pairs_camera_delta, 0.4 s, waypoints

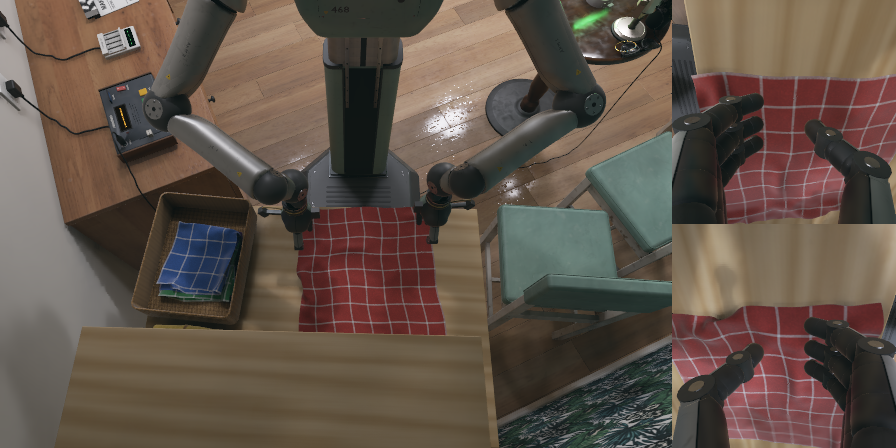R -94 32 1250, 3 51 86, -1 -86 51, 38, tips 0 -28 145, 23 27 147, 0 27 147, -23 27 146. L 249 15 1248, 3 49 87, 0 87 -49, 38, tips 0 29 145, 23 -27 147, 0 -27 147, -23 -27 146. Base. Camera 2008, -3 -38 -93

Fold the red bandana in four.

R: position x=+4 y=+73 z=-11 rotation rx=+7.6 ry=+0.0 rz=-0.1 grip=+1 thumb thumb_x=+0 thumb_y=+0 thumb_z=-1 index index_x=+0 index_y=+0 index_z=+0 middle middle_x=+0 middle_y=+0 middle_z=+0 ring ring_x=+0 ring_y=+0 ring_z=+0 | L: position x=-3 y=+79 z=-13 rotation rx=+7.6 ry=+0.1 rz=-0.2 grip=+1 thumb thumb_x=+0 thumb_y=+0 thumb_z=+0 index index_x=+0 index_y=+0 index_z=+0 middle middle_x=+0 middle_y=+0 middle_z=+0 ring ring_x=+0 ring_y=+0 ring_z=+1 | base forward=+0 left=+0 turn_left=+0.0
